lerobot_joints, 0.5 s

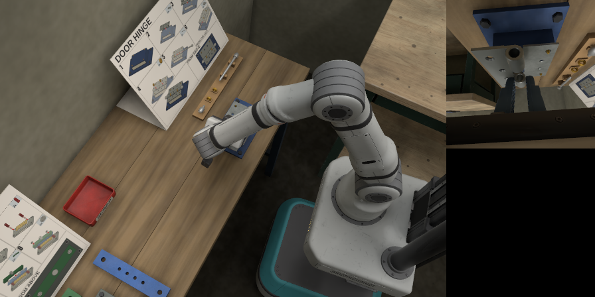R joints -12 24 120 -47 65 -38, 472 -63 949, -11 -70 -71, 99 -14 -1, 16. Torso joints 462. Camera 314 563 2069, 13 -43 -89, -94 -34 2
{"j1.pos": -12.1, "j2.pos": 23.7, "j3.pos": 120.1, "j4.pos": -47.0, "j5.pos": 65.0, "j6.pos": -38.3, "grip.pos": 14, "t1.pos": 462.0}

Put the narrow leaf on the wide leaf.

{"j1.pos": -10.8, "j2.pos": 23.5, "j3.pos": 121.1, "j4.pos": -47.6, "j5.pos": 64.1, "j6.pos": -37.8, "grip.pos": 0, "t1.pos": 462.1}
